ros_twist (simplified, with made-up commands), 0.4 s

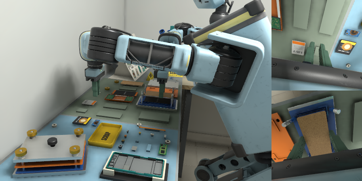R 367 -69 827, 0 0 -100, -29 96 0, 63. L 595 159 850, 0 0 -100, -29 96 0, 14. Base. Camera -13 914 1221, 44 -83 -35, -87 -48 3

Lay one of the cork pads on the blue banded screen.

right_twist: {linear: {x: 0.004, y: 0.001, z: -0.014}, angular: {x: -0.01, y: 0.01, z: 0.01}}
right_gripper: {position: 0.057}
left_twist: {linear: {x: 0.000, y: 0.000, z: 0.000}, angular: {x: 0.00, y: 0.00, z: 0.00}}
left_gripper: {position: 0.014}
cmd_vel: {linear: {x: 0.000, y: 0.000}, angular: {z: 0.000}}
